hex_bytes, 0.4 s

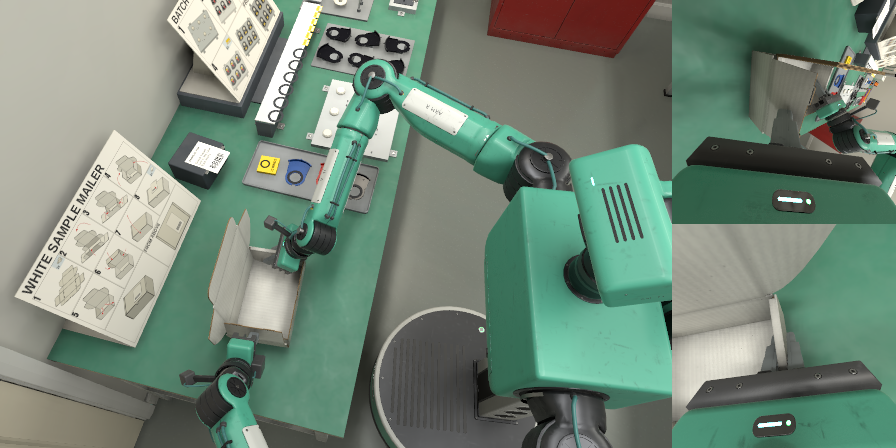R -146 1117 489, -60 80 10, 17 0 99, 9. L -156 1020 255, 10 71 70, 10 -71 70, 0. Base. Camera 1143, 2 88 47, 100 -2 0

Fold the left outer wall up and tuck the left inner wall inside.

8008007FF800800800EF683F82E97B8A996780871D800800800
